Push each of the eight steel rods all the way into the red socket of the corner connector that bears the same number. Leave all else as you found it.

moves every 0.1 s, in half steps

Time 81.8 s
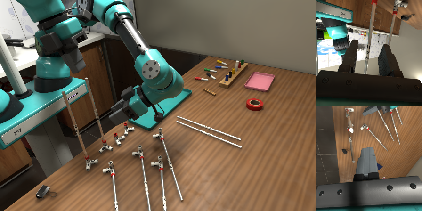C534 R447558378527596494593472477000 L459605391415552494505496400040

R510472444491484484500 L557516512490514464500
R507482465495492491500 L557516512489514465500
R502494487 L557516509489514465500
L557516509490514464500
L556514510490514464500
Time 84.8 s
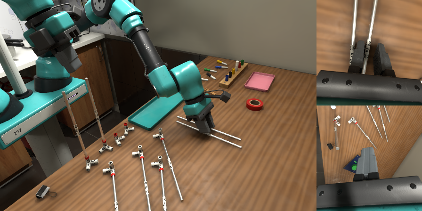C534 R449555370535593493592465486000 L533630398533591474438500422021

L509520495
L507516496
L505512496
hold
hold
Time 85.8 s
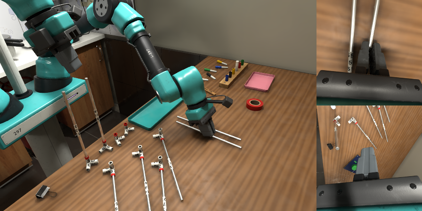C534 R449555370535593493592465486000 L534634397533591474438500422007

hold
L480468501502496509500
L457436502504492517500
L436428499508490525500
R500500500 L423448500512490532500
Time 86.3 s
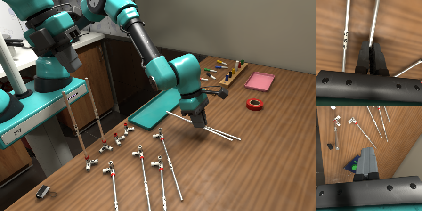C534 R449555370535594493592465486000 L524623397522595479443495418007

L418456499511488535500
L421460499510486536500
L424458497510486536500
L426460497510488536500
L428462498510488536500
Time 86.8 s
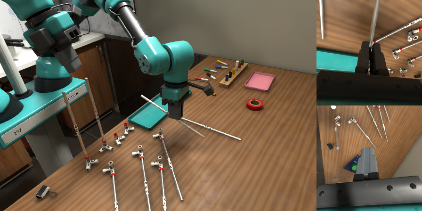C534 R449555370535594493592465486000 L504613397492599489456487411007

L431462499510486536500
L432462497511486535500
L435464495511488535500
L438468498510488536500
L441470498510486536500
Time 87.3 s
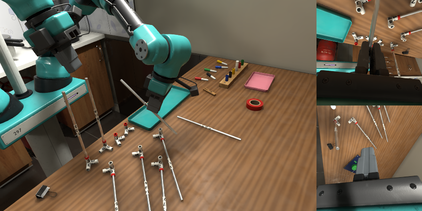C534 R449555370535593493592465486000 L488605397465593496471485405007

L442470497510486536500
L442470497510488536500
L443474498510488536500
L446476499510488536500
L446478499510486536500
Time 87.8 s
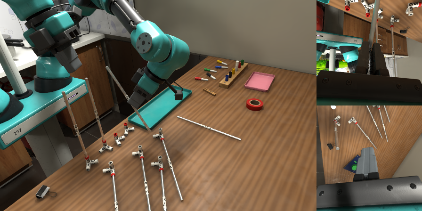C534 R449555370535593493592465486000 L472597397435576497489487401007

L448480500511486535500
L449482499511488535500
L452484499509488535500
L452488502509486535500
L454494502510486533500
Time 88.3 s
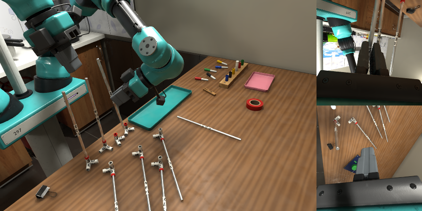C534 R449555370535593493592465486000 L458593397415552494505496400007

L467512502508490528500
L480528501504494517500
L490524501
L497506500
hold
hold
